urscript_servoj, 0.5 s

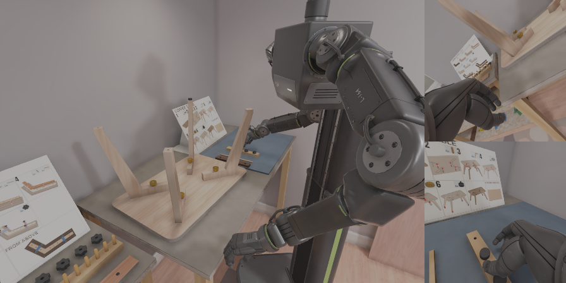R joints -44 -5 40 102 3 -20 74, 144 -494 53, 54 1 -84, 0 -100 -1, 21, tips 13 16 104, 13 63 106, 5 36 62, -8 34 55, -18 33 50. L joints 27 69 -101 105 -56 -38 125, 301 282 61, 19 -5 -98, -93 29 -20, 13, tips 13 -27 104, 17 -52 106, 3 -52 105, -11 -52 102, -23 -54 92. Torso joints 897. Base. Camera 394 726 605, -6 -92 -39, -100 7 -1
servoj([-0.7620, -0.0846, 0.6897, 1.7745, 0.0567, -0.3476, 1.2926]) # right
rq_move(190) # right
set_thumb([0.013, 0.016, 0.104]) # right
set_index([0.013, 0.063, 0.106]) # right
set_middle([0.005, 0.036, 0.062]) # right
set_ring([-0.008, 0.034, 0.055]) # right
set_little([-0.018, 0.033, 0.050]) # right
servoj([0.4650, 1.2036, -1.7595, 1.8354, -0.9772, -0.6565, 2.1769]) # left
rq_move(215) # left
set_thumb([0.013, -0.027, 0.104]) # left
set_index([0.017, -0.052, 0.106]) # left
set_middle([0.003, -0.052, 0.105]) # left
set_ring([-0.011, -0.052, 0.102]) # left
set_little([-0.023, -0.054, 0.092]) # left
set_torso([0.897])
set_base([0.000, 0.000, 0.0000])

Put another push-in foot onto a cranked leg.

servoj([-0.7004, -0.0647, 0.6750, 1.6926, -0.0112, -0.3253, 1.3370]) # right
rq_move(191) # right
set_thumb([0.013, 0.016, 0.105]) # right
servoj([0.4642, 1.2026, -1.7596, 1.8338, -0.9788, -0.6568, 2.1784]) # left
set_middle([0.003, -0.052, 0.106]) # left
set_base([0.000, 0.000, -0.0002])
